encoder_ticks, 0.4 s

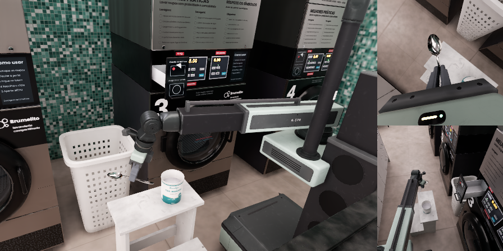R joints -76 220 -7 -76 -155, 273 768 692, 17 20 -97, 78 -62 1, 7. Torso joints 439. Camera -522 1054 1331, 75 -50 -43, -52 -85 8
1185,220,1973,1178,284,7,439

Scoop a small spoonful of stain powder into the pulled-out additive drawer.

1186,219,1977,1174,294,0,446
